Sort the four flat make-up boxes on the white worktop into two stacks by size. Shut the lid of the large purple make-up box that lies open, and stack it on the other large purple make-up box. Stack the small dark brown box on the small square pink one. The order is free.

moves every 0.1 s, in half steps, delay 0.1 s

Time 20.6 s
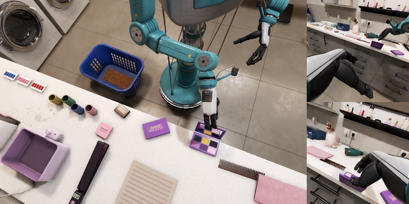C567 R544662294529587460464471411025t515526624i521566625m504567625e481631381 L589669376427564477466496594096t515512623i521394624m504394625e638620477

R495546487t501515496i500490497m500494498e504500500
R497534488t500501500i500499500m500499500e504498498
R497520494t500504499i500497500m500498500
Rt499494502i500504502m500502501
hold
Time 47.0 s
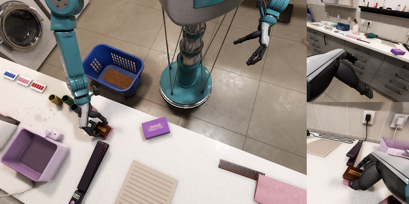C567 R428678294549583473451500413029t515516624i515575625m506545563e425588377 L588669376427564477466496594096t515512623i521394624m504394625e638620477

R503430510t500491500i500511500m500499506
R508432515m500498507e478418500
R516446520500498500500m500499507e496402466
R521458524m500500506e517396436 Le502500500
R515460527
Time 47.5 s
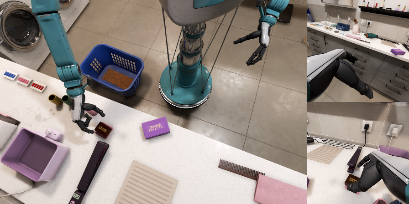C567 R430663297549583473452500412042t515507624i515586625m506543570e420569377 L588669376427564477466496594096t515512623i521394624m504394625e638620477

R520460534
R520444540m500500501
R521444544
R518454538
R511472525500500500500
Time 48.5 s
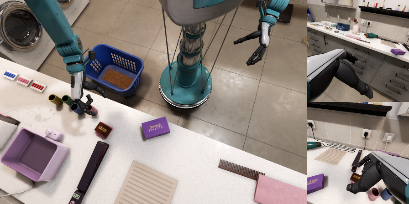C567 R437646310548583473452499412043t515506624i515586625m506543574e431540362 L589669376427564477466496594096t515512623i521394624m504394625e639620477

hold
hold
hold
hold
hold
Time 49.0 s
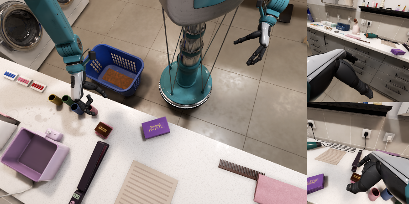C567 R437646310548583473452499412043t515506624i515586625m506543574e431540362 L589669376427564477466496594096t515512623i521394624m504394625e639620477

done
